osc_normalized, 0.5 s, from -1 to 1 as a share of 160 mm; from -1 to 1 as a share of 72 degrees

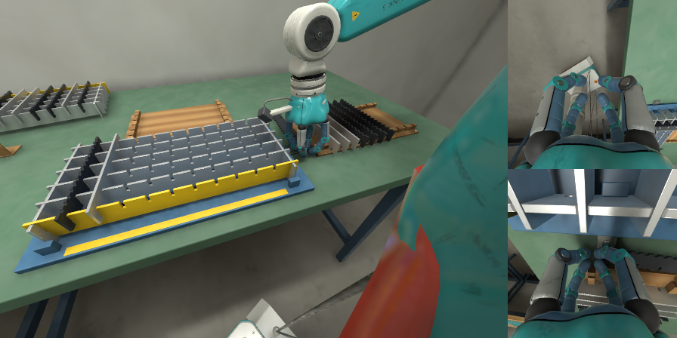R 289 -371 14, -16 -6 -99, 34 -94 0, 12, tips 0 -13 123, 13 0 123, 0 13 123, -13 0 123. L 381 372 165, 0 0 -100, 97 24 0, 27, tips 0 20 123, 20 0 123, 0 -20 123, -20 0 123. Base. Head -44 44. Camera 135 -57 268, 52 -50 -69, -70 -72 0

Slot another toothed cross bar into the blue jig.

[0.124, -0.062, -0.001, -0.010, -0.019, 0.000, 0.80, 0.000, 0.000, 0.000, 0.000, 0.000, 0.000, 0.000, 0.000, 0.000, 0.000, 0.000, 0.000, 0.000, 0.000, 0.000, 0.000, 0.000, 0.000, 0.56, 0.000, 0.000, 0.000, 0.000, 0.000, 0.000, 0.000, 0.000, 0.000, 0.000, 0.000, 0.000, 0.000, 0.000, 0.000, 0.000, 0.000]
